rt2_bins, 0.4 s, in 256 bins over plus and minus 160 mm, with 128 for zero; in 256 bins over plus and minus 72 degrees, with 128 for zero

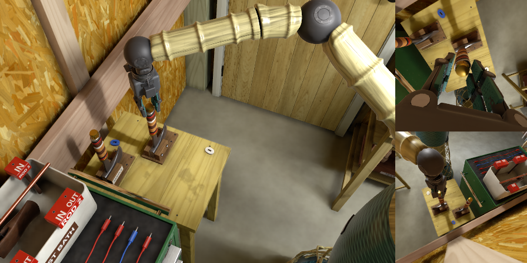R 879 64 292, 0 0 -100, -39 -92 0, 35. Camera 285 525 1215, 36 -43 -82, -76 -65 0

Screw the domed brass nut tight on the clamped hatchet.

0 127 128 128 128 127 152 227
